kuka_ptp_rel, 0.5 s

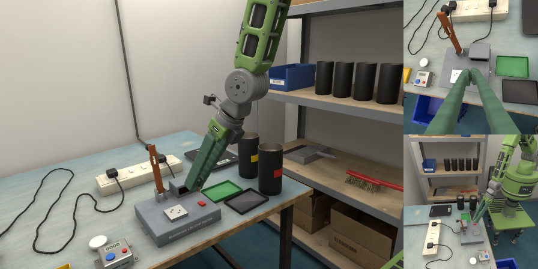R joints 54 54 111 17 -15 6, 441 -548 122, 24 -45 -86, -96 -25 -13, 0. Torso joints 115. Camera 763 63 502, -47 -82 -33, -85 52 -7

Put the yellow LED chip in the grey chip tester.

PTP_REL {A1 -6.58, A2 4.92, A3 -10.30, A4 37.16, A5 0.82, A6 -19.86}
